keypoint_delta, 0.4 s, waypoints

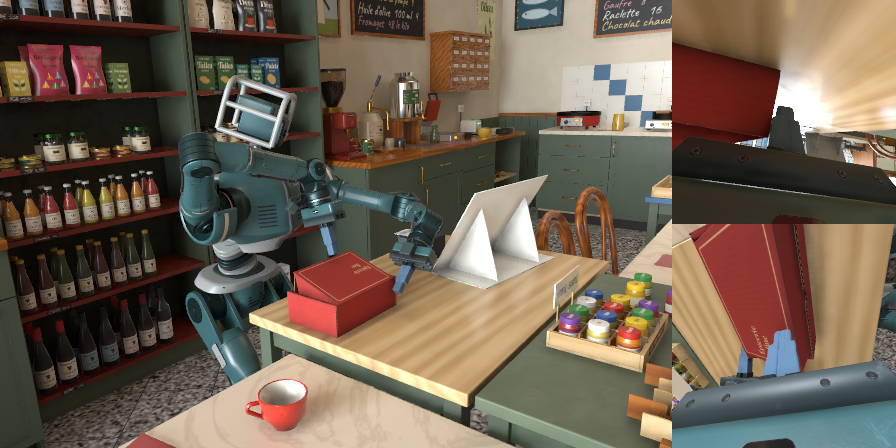R -25 394 1290, 22 96 -19, -73 29 62, 0. L 139 490 1249, -47 66 -58, 78 -1 -63, 0. Base. Camera 544, -1 24 97, 100 4 0

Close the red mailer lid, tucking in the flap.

R502527498502499497496501502 L501500500503499497496500503 B500500500
